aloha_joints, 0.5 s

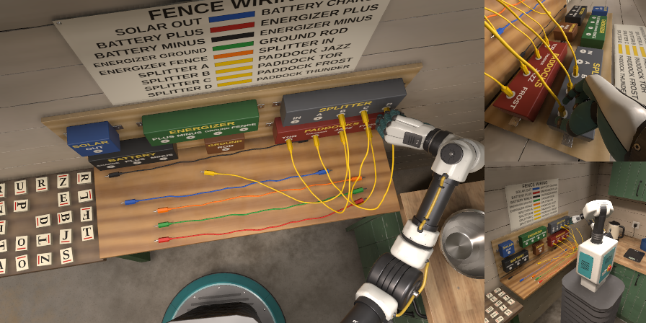R joints 52 50 61 87 -87 -120, 596 -519 249, 80 -2 -60, 2 100 -1, 15, tips 15 26 124, 15 69 125, 7 44 68, -10 41 61, -21 39 55. Torso joints 428. Base. Camera 223 -107 1293, 27 -2 -96, -10 -100 0
[0.915, 0.880, 1.060, 1.521, -1.516, -2.089, 0.16, 0.015, 0.026, 0.124, 0.015, 0.069, 0.125, 0.007, 0.044, 0.068, -0.010, 0.041, 0.061, -0.021, 0.039, 0.055, 0.428, 0.000, 0.000, 0.000]

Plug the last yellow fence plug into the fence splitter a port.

[0.557, 1.220, 1.455, 1.980, -1.344, -1.969, 0.14, 0.015, 0.027, 0.124, 0.015, 0.067, 0.125, 0.006, 0.044, 0.071, -0.010, 0.041, 0.065, -0.021, 0.039, 0.059, 0.428, 0.000, 0.000, 0.001]
